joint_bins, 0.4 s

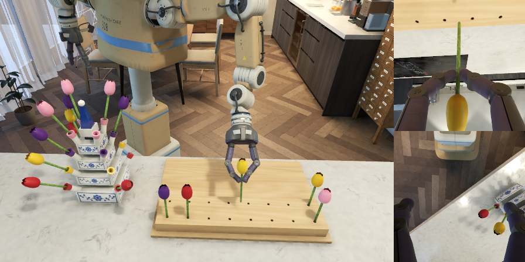R joints 116 -16 -89 87 -85 26 104, 282 37 340, 0 0 -100, 0 100 0, 126, tips 0 -74 146, 0 74 147. L joints 12 109 -95 103 33 -24 31, 206 743 184, 56 50 -66, -66 75 1, 1, tips 0 7 146, 0 -10 147. Torso joints 740. Base. Camera 678 1019 714, -59 -57 -57, -69 73 0

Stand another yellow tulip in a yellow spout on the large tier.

128 128 128 128 128 128 128 255 128 128 128 128 128 128 123 123 117 160 185 140 51 0 128 128 128 128 128 128 128 128 128 128
